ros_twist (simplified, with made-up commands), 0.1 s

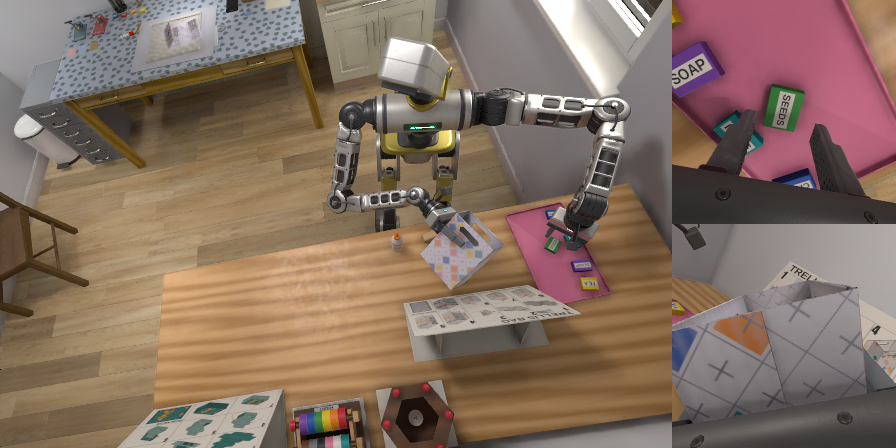R 461 123 158, 75 66 6, 46 -58 67, 80. L 413 411 59, 0 0 -100, -55 -83 0, 50. Base. Camera 894 -71 1178, -42 -17 -89, -7 98 -16

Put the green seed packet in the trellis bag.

right_twist: {linear: {x: 0.000, y: 0.000, z: 0.000}, angular: {x: 0.00, y: 0.00, z: 0.00}}
right_gripper: {position: 0.078}
left_twist: {linear: {x: -0.002, y: 0.006, z: -0.100}, angular: {x: 0.00, y: 0.00, z: 0.00}}
left_gripper: {position: 0.047}
cmd_vel: {linear: {x: 0.000, y: 0.000}, angular: {z: 0.00}}
